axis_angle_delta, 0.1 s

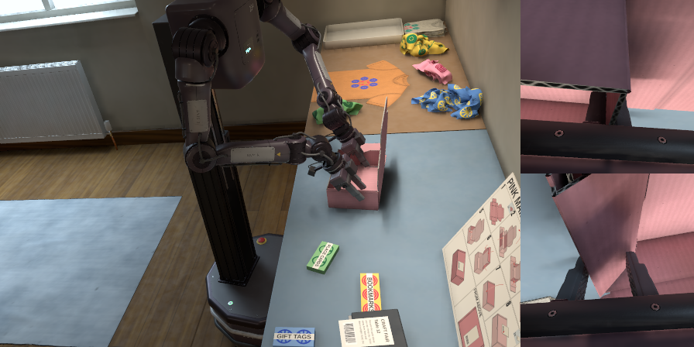R 455 -84 64, 54 12 -83, -6 99 11, 41. L 430 146 18, 49 3 -87, -7 100 -1, 3. Base. Camera 723 -1305 1022, -37 74 -56, 93 34 -16

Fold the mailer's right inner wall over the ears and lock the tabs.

right position: 0.1 -0.4 -1.8; rotation: -1.00 -0.02 0.00 5.6; gripper: 0.8
left position: -0.4 0.2 -1.4; rotation: 0.06 0.98 -0.16 0.7; gripper: 0.0
base: 0.0 0.0 0.0
